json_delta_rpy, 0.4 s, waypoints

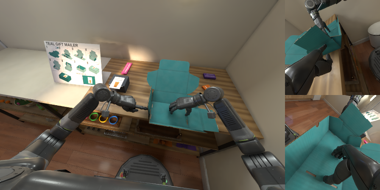R 415 -180 816, 1 1 -100, 8 100 1, 73, tips 16 1 124, 21 89 125, 3 89 125, -12 91 121, -27 92 108. L 381 109 838, 2 -8 -100, -23 97 -8, 0, tips 26 -83 88, 27 -147 93, 5 -40 64, -10 -38 59, -21 -38 54. Base. Head 6 48. Camera 91 10 1366, 63 7 -77, 10 -99 0

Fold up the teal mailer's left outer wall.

{"right": {"position": {"x": -2.5, "y": -1.6, "z": -11.8}, "rotation": {"roll": 0.1, "pitch": 0.6, "yaw": 0.4}, "grip": 0.74, "thumb": {"thumb_x": -0.9, "thumb_y": 2.8, "thumb_z": 0.4}, "index": {"index_x": 0.3, "index_y": -0.3, "index_z": 0.5}, "middle": {"middle_x": 0.6, "middle_y": 0.4, "middle_z": 0.4}, "ring": {"ring_x": 0.0, "ring_y": 0.2, "ring_z": 0.0}, "little": {"little_x": -0.3, "little_y": 1.6, "little_z": -0.1}}, "left": {"position": {"x": 32.7, "y": -53.5, "z": 7.5}, "rotation": {"roll": 6.8, "pitch": 2.0, "yaw": -9.0}, "thumb": {"thumb_x": 0.7, "thumb_y": 0.2, "thumb_z": -0.2}, "index": {"index_x": 0.4, "index_y": -3.0, "index_z": -4.9}, "middle": {"middle_x": 0.0, "middle_y": 0.0, "middle_z": -0.1}, "ring": {"ring_x": -0.1, "ring_y": 0.1, "ring_z": 0.1}, "little": {"little_x": 1.1, "little_y": 0.7, "little_z": 0.5}}, "base": {"forward": -0.1, "left": -0.2, "turn_left": 0.0}}
